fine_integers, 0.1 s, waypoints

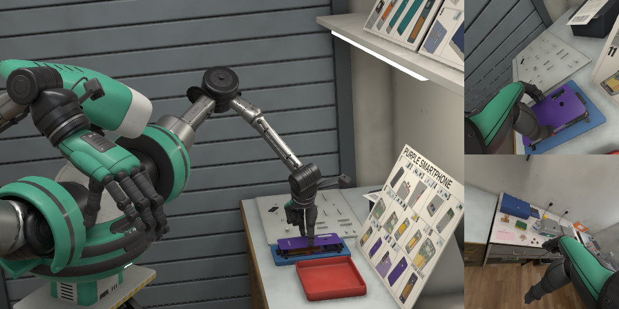R 414 -412 1301, 0 0 -100, 100 0 0, 96, tips 15 -12 123, 21 106 124, 4 106 125, -13 107 122, -28 104 102. L 307 510 900, 1 -1 -100, 52 -85 1, 57, tips 14 -10 125, 23 -81 126, 6 -84 126, -10 -43 56, -22 -42 51. Base. Camera 997 -1182 1650, -45 85 -27, 89 44 -9
41433,-41242,130111,-22203,-22198,23,9600,1493,-1203,12306,2112,10564,12424,394,10633,12532,-1255,10668,12163,-2813,10436,10223,30711,50950,90002,30172,8441,98,5745,1406,-1019,12452,2329,-8135,12573,594,-8393,12563,-1003,-4286,5581,-2202,-4187,5134,0,0,0

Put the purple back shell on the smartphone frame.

41371,-41283,130077,-22211,-22214,4,9600,1492,-1200,12307,2112,10562,12425,393,10631,12533,-1256,10666,12164,-2814,10435,10224,30754,50796,89674,30251,8291,115,4305,1547,-2422,12348,2289,-7564,12540,565,-7615,12448,-1012,-4303,5538,-2171,-4186,5146,-42,65,7
